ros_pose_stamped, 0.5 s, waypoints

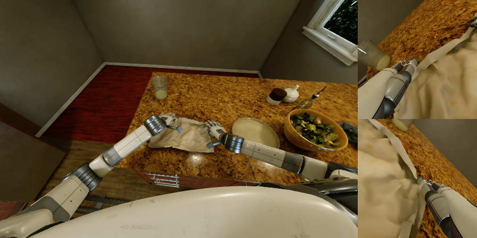R 446 -269 927, 14 1 -99, 99 6 14, 29, tips 55 104 74, 27 144 97, 4 153 102, -18 145 97, -40 123 85. L 507 -12 992, 2 -1 -100, -93 37 -2, 30, tips 55 -104 74, 27 -143 97, 4 -154 102, -17 -142 101, -40 -123 85. Base. Head -9 53. Camera 123 -12 1597, 59 -9 -80, -16 -99 0
right_pose: {position: {x: 0.4455, y: -0.2694, z: 0.9272}, orientation: {x: 0.682, y: 0.728, z: 0.052, w: 0.049}}
right_gripper: {position: 0.0294}
right_thumb: {thumb_x: 0.0553, thumb_y: 0.1040, thumb_z: 0.0745}
right_index: {index_x: 0.0270, index_y: 0.1439, index_z: 0.0968}
right_middle: {middle_x: 0.0043, middle_y: 0.1530, middle_z: 0.1020}
right_ring: {ring_x: -0.0176, ring_y: 0.1447, ring_z: 0.0971}
right_little: {little_x: -0.0395, little_y: 0.1226, little_z: 0.0854}
left_pose: {position: {x: 0.5072, y: -0.0124, z: 0.9924}, orientation: {x: -0.560, y: 0.828, z: -0.009, w: 0.005}}
left_gripper: {position: 0.0297}
left_thumb: {thumb_x: 0.0553, thumb_y: -0.1038, thumb_z: 0.0743}
left_index: {index_x: 0.0269, index_y: -0.1434, index_z: 0.0967}
left_middle: {middle_x: 0.0045, middle_y: -0.1535, middle_z: 0.1021}
left_ring: {ring_x: -0.0173, ring_y: -0.1418, ring_z: 0.1015}
left_little: {little_x: -0.0397, little_y: -0.1232, little_z: 0.0849}
base: {forward: 0.0000, left: 0.0000, turn_left: 0.000}
head: {pan: -0.159, tilt: 0.926}

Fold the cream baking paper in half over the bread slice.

right_pose: {position: {x: 0.4455, y: -0.2694, z: 0.9032}, orientation: {x: 0.682, y: 0.728, z: 0.053, w: 0.050}}
right_gripper: {position: 0.0296}
right_thumb: {thumb_x: 0.0558, thumb_y: 0.1035, thumb_z: 0.0753}
right_index: {index_x: 0.0271, index_y: 0.1439, index_z: 0.0969}
right_middle: {middle_x: 0.0043, middle_y: 0.1529, middle_z: 0.1016}
right_ring: {ring_x: -0.0177, ring_y: 0.1445, ring_z: 0.0969}
right_little: {little_x: -0.0395, little_y: 0.1227, little_z: 0.0853}
left_pose: {position: {x: 0.5061, y: -0.0126, z: 0.9927}, orientation: {x: -0.560, y: 0.828, z: -0.009, w: 0.005}}
left_gripper: {position: 0.0290}
left_thumb: {thumb_x: 0.0553, thumb_y: -0.1037, thumb_z: 0.0743}
left_index: {index_x: 0.0267, index_y: -0.1426, index_z: 0.0979}
left_middle: {middle_x: 0.0045, middle_y: -0.1527, middle_z: 0.1028}
left_ring: {ring_x: -0.0181, ring_y: -0.1450, ring_z: 0.0973}
left_little: {little_x: -0.0398, little_y: -0.1234, little_z: 0.0847}
head: {pan: -0.161, tilt: 0.926}
